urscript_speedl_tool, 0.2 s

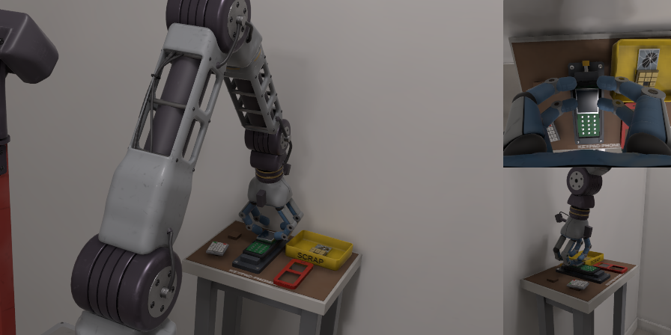R 97 641 1371, 13 97 22, 90 -2 -44, 26, tips 18 -21 130, 18 21 130, -18 22 131, -18 -23 131. Camera 678, 3 34 94, 100 -8 0

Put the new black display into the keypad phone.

speedl(in_tool([0.000, 0.000, 0.000, 0.00, 0.00, 0.00]), a=5)
rq_move(202)
set_thumb([0.000, 0.000, 0.000])
set_index([0.000, 0.000, 0.000])
set_middle([0.000, -0.004, -0.005])
set_ring([0.000, 0.006, -0.007])
